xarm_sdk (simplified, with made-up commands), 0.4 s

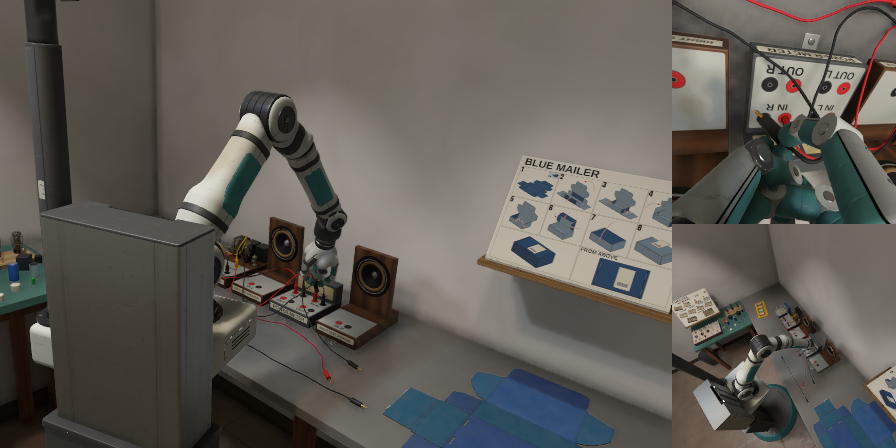R 631 -67 146, 27 22 -94, 83 44 34, 21, tips 0 24 109, 8 -4 143, -16 -18 81, -6 6 143, -16 -5 147. Base. Camera -720 -542 787, 91 29 -30, 33 -94 9
arm.set_servo_cartesian([631.3, -67.3, 146.3, 160.2, -3.7, 119.4])
arm.set_gripper_position(115)
arm.move_thumb(0.0, 23.7, 109.5)
arm.move_index(8.1, -4.5, 142.7)
arm.move_middle(-15.6, -18.5, 81.4)
arm.move_ring(-6.0, 5.5, 142.9)
arm.move_little(-15.8, -5.3, 146.8)
base.move(0.0, 0.0, 0.0)

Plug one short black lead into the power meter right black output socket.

arm.set_servo_cartesian([631.3, -64.9, 129.3, 150.6, -13.1, 108.7])
arm.set_gripper_position(104)
arm.move_thumb(0.0, 28.3, 99.9)
arm.move_index(-2.4, 0.8, 134.8)
arm.move_middle(-12.2, -16.5, 92.8)
arm.move_ring(2.8, -1.7, 135.9)
arm.move_little(-15.4, -5.0, 146.6)
base.move(0.0, 0.2, 0.0)
